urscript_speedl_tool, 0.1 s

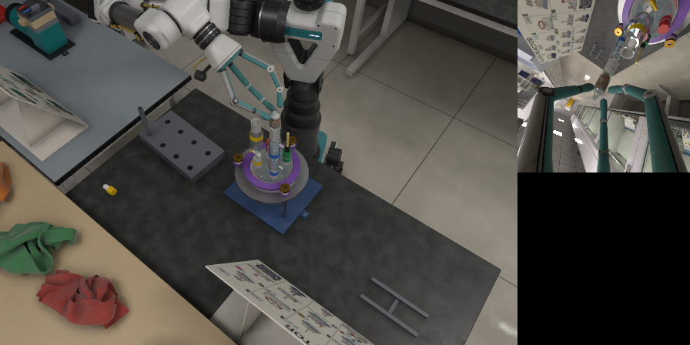R 18 709 669, 67 60 -44, 53 2 85, 29, tips 0 -29 198, 14 8 198, -15 8 198. Base. Camera 1130, -2 82 57, 100 2 0

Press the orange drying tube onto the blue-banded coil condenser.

speedl(in_tool([-0.010, -0.008, -0.006, -0.04, 0.61, -0.05]), a=5)
rq_move(255)
set_thumb([0.000, -0.041, 0.020])
set_index([0.096, 0.059, 0.035])
set_middle([-0.100, 0.054, 0.035])
set_base([0.000, 0.000, 0.00])
